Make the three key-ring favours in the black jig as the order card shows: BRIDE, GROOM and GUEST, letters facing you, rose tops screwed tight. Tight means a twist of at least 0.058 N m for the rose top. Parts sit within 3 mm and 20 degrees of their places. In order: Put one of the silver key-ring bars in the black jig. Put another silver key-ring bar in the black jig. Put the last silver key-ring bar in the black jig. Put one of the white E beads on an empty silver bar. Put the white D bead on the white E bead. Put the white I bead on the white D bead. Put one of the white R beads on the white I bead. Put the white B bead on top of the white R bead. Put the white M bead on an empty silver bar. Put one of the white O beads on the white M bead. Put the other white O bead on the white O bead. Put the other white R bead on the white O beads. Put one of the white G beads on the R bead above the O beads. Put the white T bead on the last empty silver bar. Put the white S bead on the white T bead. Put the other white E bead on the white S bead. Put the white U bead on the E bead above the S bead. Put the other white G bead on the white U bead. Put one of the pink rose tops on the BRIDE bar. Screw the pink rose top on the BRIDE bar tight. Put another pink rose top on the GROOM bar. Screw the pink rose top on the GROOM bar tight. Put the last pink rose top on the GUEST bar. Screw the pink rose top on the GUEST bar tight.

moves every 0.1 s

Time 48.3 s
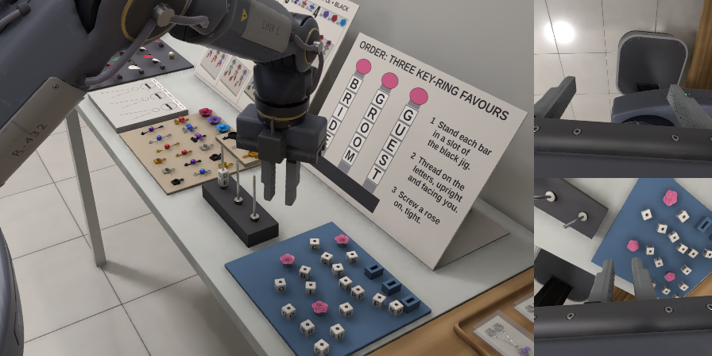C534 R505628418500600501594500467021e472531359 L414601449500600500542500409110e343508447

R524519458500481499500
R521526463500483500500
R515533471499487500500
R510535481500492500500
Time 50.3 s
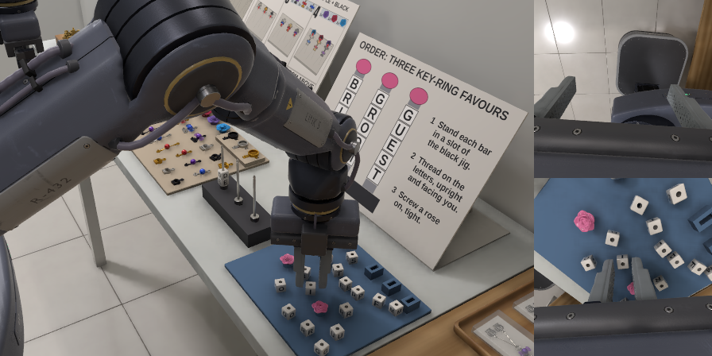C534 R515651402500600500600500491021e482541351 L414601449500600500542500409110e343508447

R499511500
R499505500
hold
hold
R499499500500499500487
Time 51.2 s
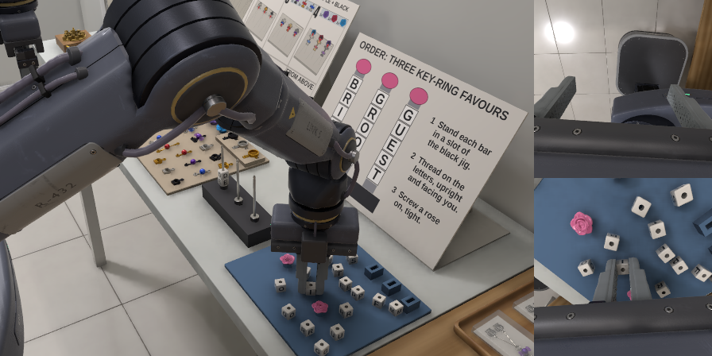C534 R515653402500600500600500492014e483543351 L414601449500600500542500409110e343508447

hold
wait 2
R499491500
R498481501500501499500
R496467505500503499500
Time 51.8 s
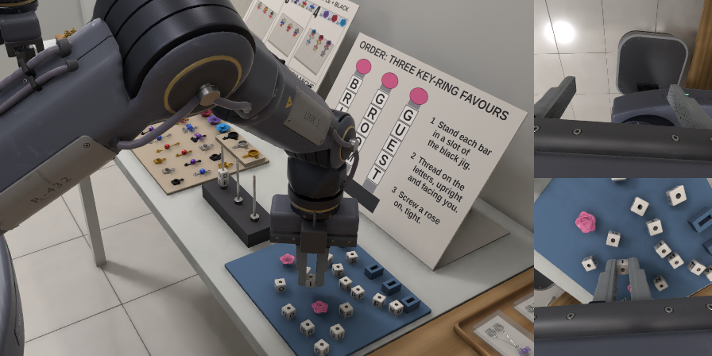C534 R515649402500600500600500491014e482541351 L414601449500600500542500409110e343508447

R493457510500505500500
R488456518500509501500
R483460526500512500500
R479470534500515500500
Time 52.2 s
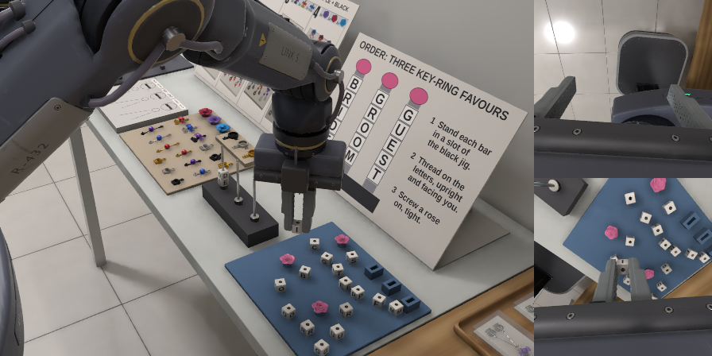C534 R509630412501600500597499476014e475532352 L414601449500600500542500409110e343508447

R476479539500518500500
R474487542500519500500
R473491544500520500500
R474495543500520500500
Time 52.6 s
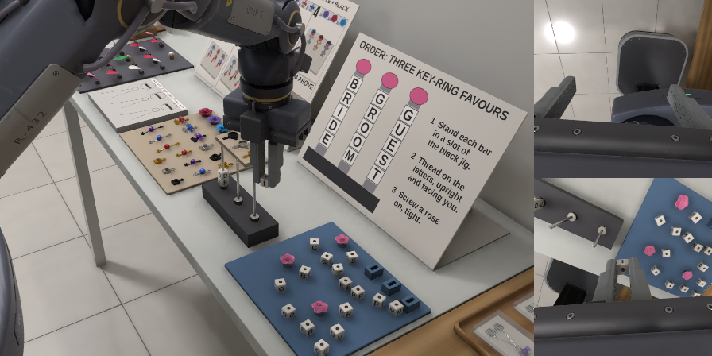C534 R498624431500600499586499449014e469531365 L414601449500600500542500409110e343508447

R474495543501520500500
R473495543501520500500
R473494543501519500500
R476495539500518500500
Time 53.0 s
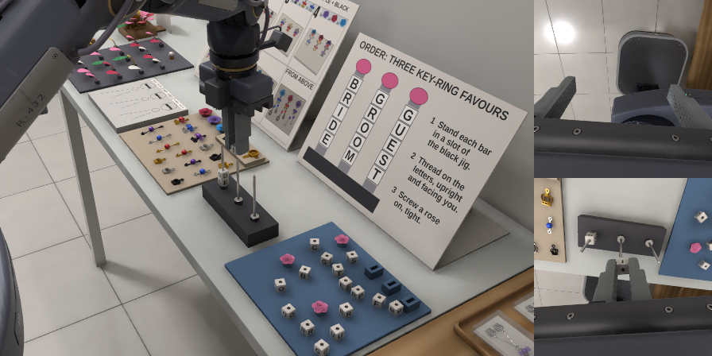C534 R486622449500600500568500426014e461535379 L414601449500600500542500409110e343508447

R479495535501516500500
R484497525501512500500
R490498514501507500500
R496499505500503500500
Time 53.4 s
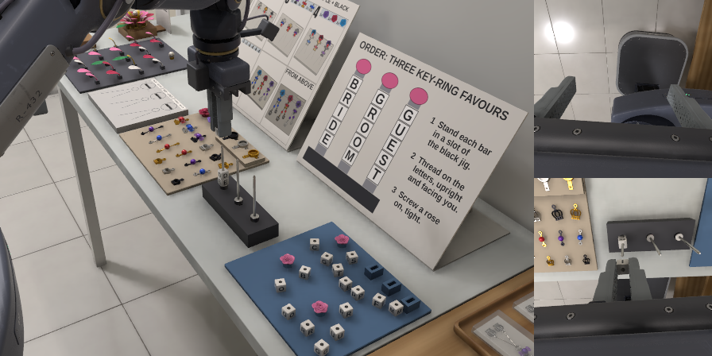C534 R481622459500600500555500417014e456539388 L414601449500600500542500409110e343508447

R499499501500501500500
R499499499
hold
R500500499
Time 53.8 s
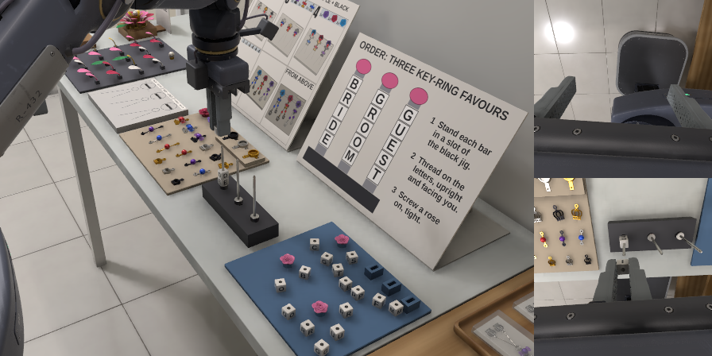C534 R481621459500600500555500416014e456539389 L414601449500600500542500409110e343508447

R501505498
R501510498
R501512498
R500512498
